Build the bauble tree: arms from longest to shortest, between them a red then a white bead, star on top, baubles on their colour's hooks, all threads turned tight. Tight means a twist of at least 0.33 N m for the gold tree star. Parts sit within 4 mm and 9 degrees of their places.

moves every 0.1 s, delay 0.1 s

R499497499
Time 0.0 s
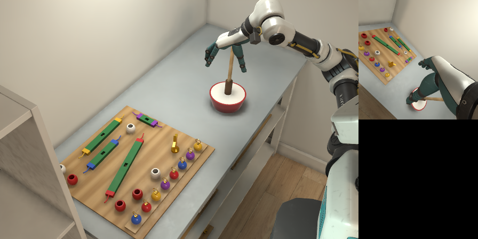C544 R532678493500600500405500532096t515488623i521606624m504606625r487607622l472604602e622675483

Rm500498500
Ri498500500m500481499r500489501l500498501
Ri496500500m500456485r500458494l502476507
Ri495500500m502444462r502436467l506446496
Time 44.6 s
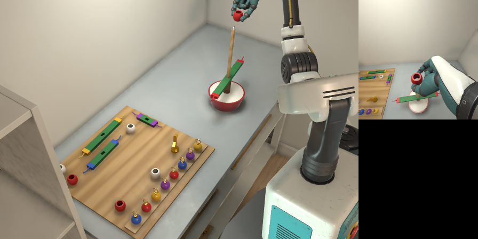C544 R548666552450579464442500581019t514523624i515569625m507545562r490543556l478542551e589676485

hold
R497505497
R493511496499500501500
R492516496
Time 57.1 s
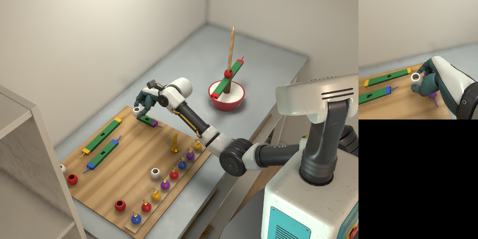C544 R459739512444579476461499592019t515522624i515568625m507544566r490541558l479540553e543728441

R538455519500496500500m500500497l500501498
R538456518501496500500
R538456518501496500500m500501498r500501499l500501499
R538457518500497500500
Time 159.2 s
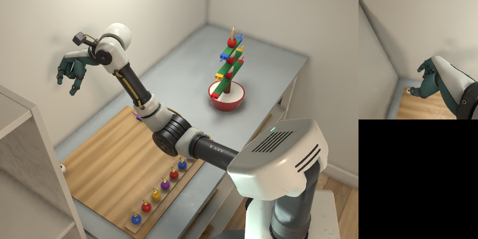C544 R410677464457581460431499572034t515513624i515580626m506544574r490540566l479539559e491699433

R484544497499502501500
R485549497
R487552497499501500500
R489553497499501500500
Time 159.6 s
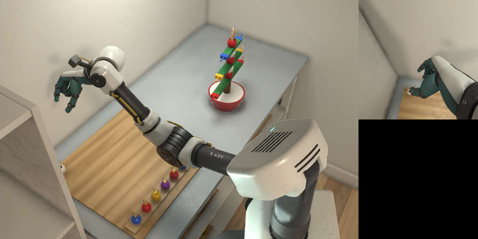C544 R403696463456580460432500573034t515513624i515580626m506544574r490540566l479539559e494710431

R491553497
R492553497500501501500
R493554498500501501500
R493554498
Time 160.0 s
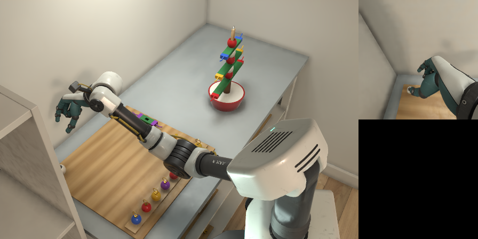C544 R400718462455579459433500574034t515513624i515580626m506544574r490540566l479539559e499721428

R494553498499501501500
R494552498
R494548497
R493540495500501500500
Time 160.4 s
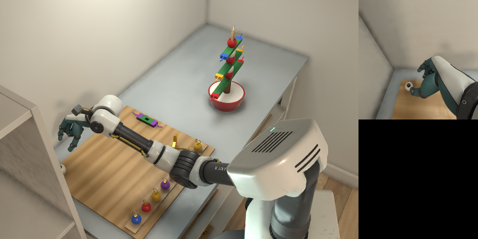C544 R397740462454579459434500575034t515513624i515580626m506544574r490540566l479539559e502727424

R494530493
R495518494
R497507496
hold
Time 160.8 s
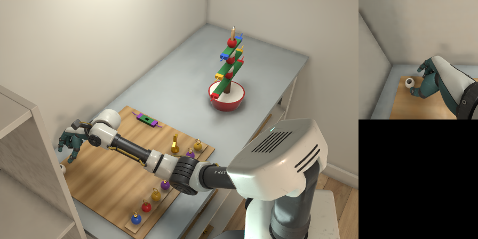C544 R394749460454579459434501575034t515513624i515580626m506544574r490540566l479539559e501729421

R501497499
hold
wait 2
R497502496
R493506492
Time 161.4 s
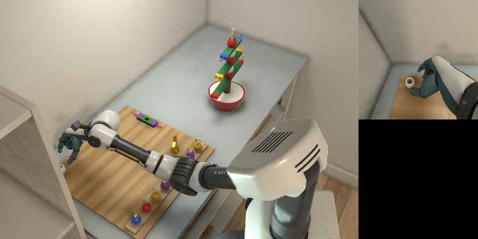C544 R394750460454579459434500575034t515513624i515580626m506544574r490540566l479539559e501729420

R488513487501500500500
R487518486
R491521489
R496520495
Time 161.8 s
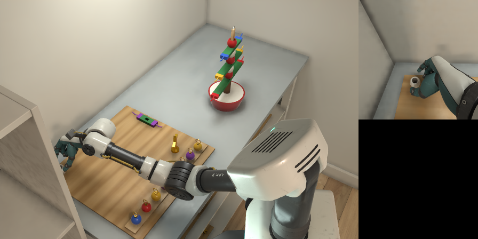C544 R389757455454579460434500575034t515513624i515580626m506544574r490540566l479539559e497729415

R500516498
R501512499
R501505499
hold
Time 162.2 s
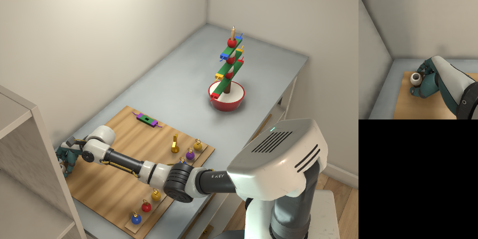C544 R389763455454579460434500575034t515513624i515580626m506544574r490540566l479539559e497730415

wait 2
Rt500505500i500495500
hold
Rt500505500i500495500
Rt500504500i500494500
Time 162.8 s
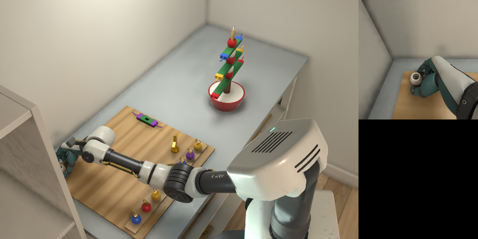C544 R389763455454579460434500575028t515517624i515576626m506544574r490540566l479539559e497729415

Rt500504500
Rt500504500i500494500
Rt500504500i500494500
Rt500504500i500494500
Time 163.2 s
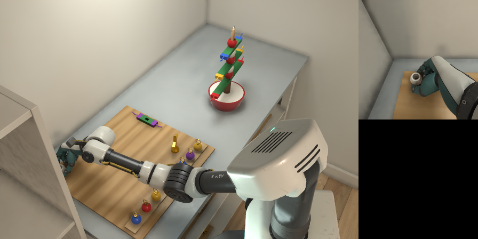C544 R389763455454579460434500575021t515521625i515570626m506544574r490540566l479539559e497729415

Rt500506499i500494499
Rt500512497i501488496m500500497r500500497l500500498
Rt501518495i502483494l501500497
Rm500500497r500500497
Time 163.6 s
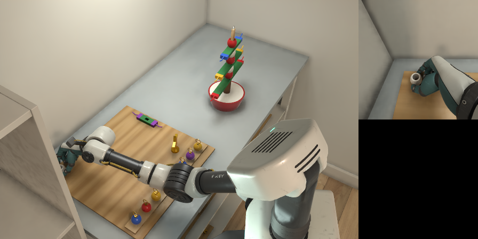C544 R389763455454579460434500575019t515522624i515568625m506544571r490540564l479539558e497729415

R501494499t502519496i503483496m500500497r500500497l501501497
R501487499m500500497r500500497
R502476499m500500497r500500497l500500498
R502465499i502482495m500500497r500500497l500500498
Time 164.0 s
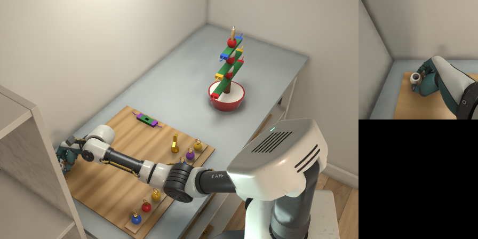C544 R389759455454579460434500575018t515523624i516569626m506544568r491540560l479540555e497729415

R504455499
R508447500500499500500m500500497r500501498l500501498
R511444500500498500500
R513443501500497500500
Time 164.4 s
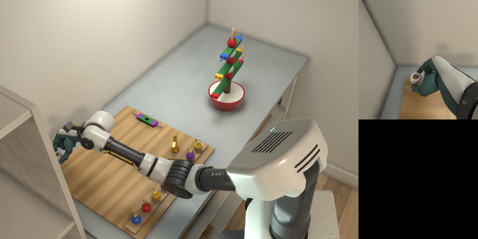C544 R391740456454579460434500575018t515523624i516569626m506544565r491540558l479540552e498727419

R514443500500497500500m500501498r499501499l500501499
R516443501500497500500
R517444500
R518445501500498500500t502517496r500501499l500501499
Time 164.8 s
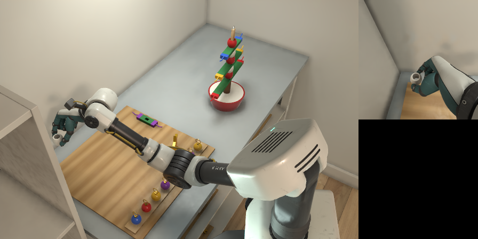C544 R397718456455579458431500573019t515523624i516569626m506545563r490541557l478541552e497722424

R518445501500497500500
R518445501500497500500
R516444500500497500500r500501499
R513443500
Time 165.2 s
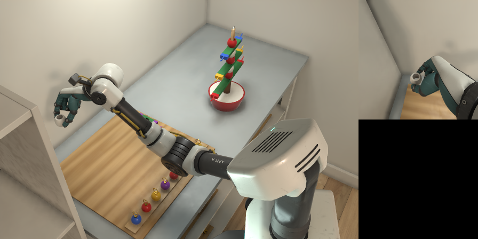C544 R404697457457579457429499570019t516523624i516568626m506545563r490542556l478542551e495713430

R509442499500497500500
R506442499500497500500
R504445499500497500500
R503450499500498500500
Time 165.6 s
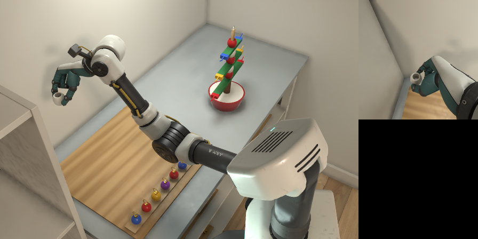C544 R407675457458579455426500568019t516523624i516568626m506545563r490543556l478542551e488697431

R503463498
R502481498
R501496499
hold
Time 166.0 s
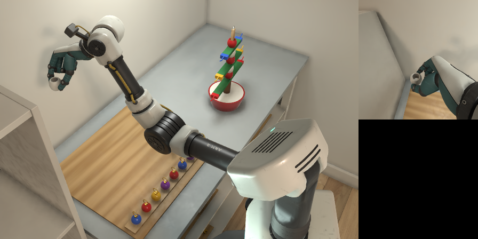C544 R407666457459579454426500567019t516523624i516568626m506545563r490543556l478542551e485690430

hold
hold
R501498498
hold
B498497495
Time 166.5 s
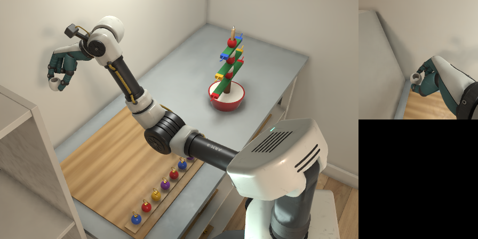C544 R407666457459579454426500567019t516523624i516568626m506545563r490543556l478542551e486690430

R501498498500499500500 B495491486
B491484475
B487477464
R504498502 B483472456
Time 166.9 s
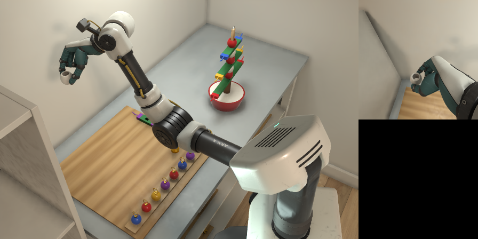C544 R419666472456579457430500571019t516523624i516568626m506545563r490543556l478542551e497690440

B480468448
B477465443
B475462438
B474460435
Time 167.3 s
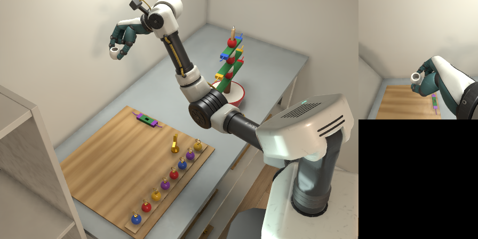C544 R456666504450579464442500581019t516523624i516568626m506545563r490543556l478542551e526690459

B474459433
B475460435
B476462438
B478465443
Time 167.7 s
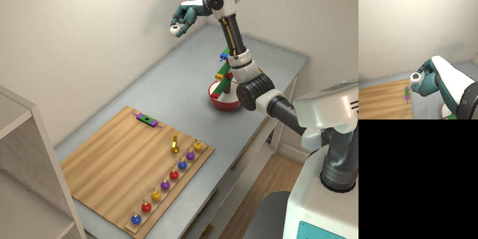C544 R504666534444579474458500591019t516523624i516568626m506545563r490543556l478542551e564690476

B480468448
B483474457
B487479466
B491485476
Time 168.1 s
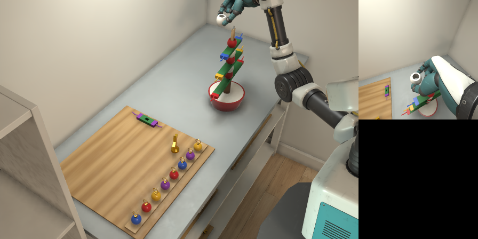C544 R540666548441579482471500596019t516523624i516568626m506545563r490543556l478542551e592690483

B495491486
hold
hold
hold
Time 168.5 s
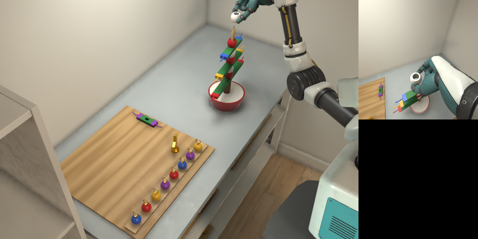C544 R546666550441579483473500596019t516523624i516568626m506545563r490543556l478542551e597690484

hold
hold
hold
hold
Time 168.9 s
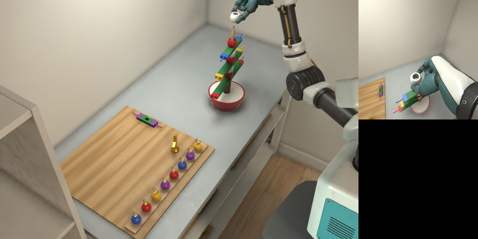C544 R547666550441579483473500596019t516523624i516568626m506545563r490543556l478542551e597690484

hold
hold
hold
hold
R500505500
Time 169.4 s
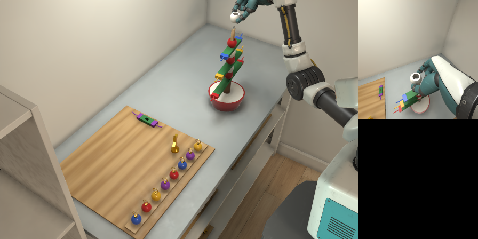C544 R546666550441579483473500596019t516523624i516568626m506545563r490543556l478542551e597690484

R500511502
R500516502500500499500
R500514501
R500511500
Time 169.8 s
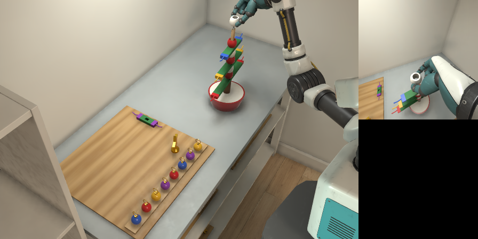C544 R546672551441579483473500596019t516523624i516568626m506545563r490543556l478542551e599694484

R500507499
R500504498
R500503498
R500504498
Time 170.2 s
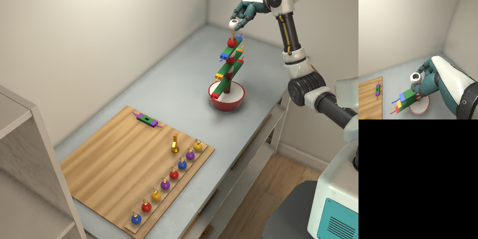C544 R546675551441579483473500596019t516523624i516568626m506545563r490543556l478542551e600696484

R500503498
R500501498
hold
hold
R500504498t501516496i502483495
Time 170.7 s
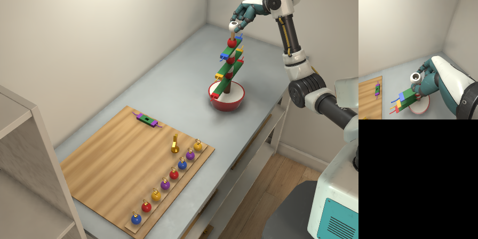C544 R546676551441579483473500596019t516523624i516568626m506545563r490543556l478542551e600697483

R500510498t500513497i501485496
R500516499t500511498i501487497
R500517499t500510498i501489497
R500516498
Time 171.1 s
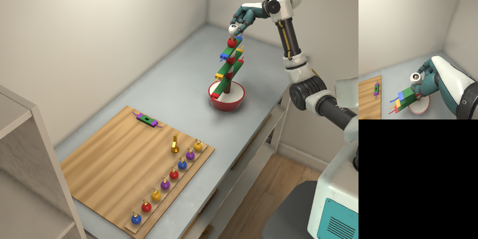C544 R546681551442579483473500596019t515522624i515568625m506545563r490543556l478542551e603702483

R501511498t501509498i502490498
R501505498i502491498
Rt500509498
Ri501492498
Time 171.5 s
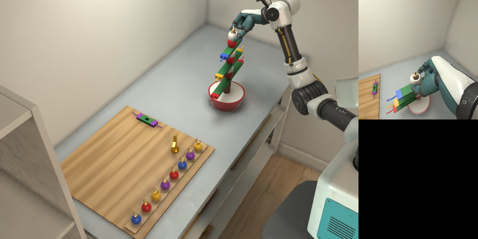C544 R546686551441579483473500596020t516522624i515568625m506545563r490543556l478542551e604705482

Rt500508499m500500501r500500501
Rl500499501
Rt500504499i501496499
Rt500501500i500500501m500500499r500500499l500501500
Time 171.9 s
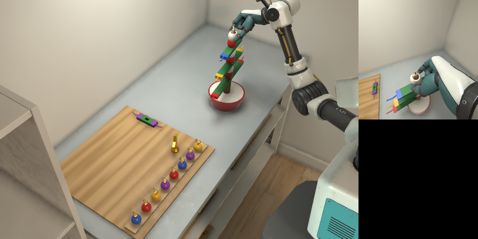C544 R546686551441579483473500596020t515522624i515568625m506545564r490542557l478541551e604704482

Rt500498500i500502500m500500499l500501499
Rt500496500i500504500
Rt500491500i500511499m500499503r500499502l501499502
Ri500510500m500499507r500497503l500499502
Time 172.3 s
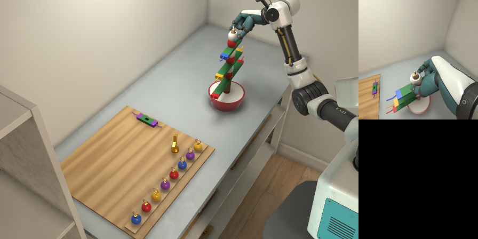C544 R546686551441579483473500596027t515517624i515574625m506545563r490542556l478542551e604705482

R500497498t500496500i500506500m500498507r500498506l501498505
Rm500499507l501497504
Rm500500505r500500503l501498505
Rr500500502l500499504
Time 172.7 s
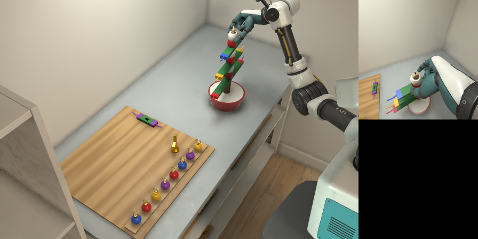C544 R546686551441579483473500596033t515513624i515580625m506543572r490540562l479539556e604704482

R503496499r500500502
R508492501m500500501r500500502
R514487502r500500502
R519484503500501500500r500500502
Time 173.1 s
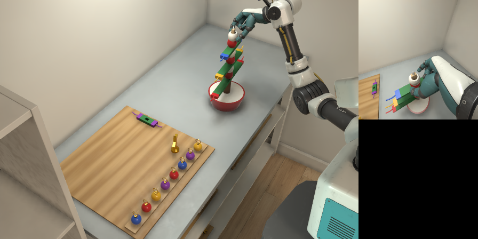C544 R549684552441579483473500596033t515513624i515580625m506543574r490540564l478539559e606703483

R518486502500502500500
R510490500500503500500
R502494498500504500500
R499493496500507500500
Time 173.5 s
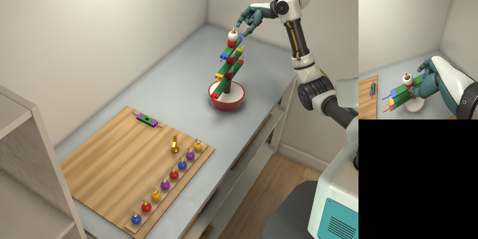C544 R554680553441579486477500597033t515513624i515580625m506543574r490540566l478539559e608701484

R501488494500509500500
R505480492499511500500
R506477492499510500500
R505480493499508499500
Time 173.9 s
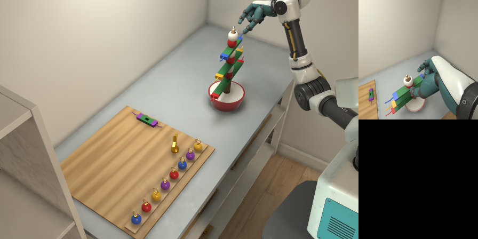C544 R555674551439579493490501600033t515513624i515580625m506543574r490540566l478539559e605700484

R503487495
hold
R501497498500500500500
hold
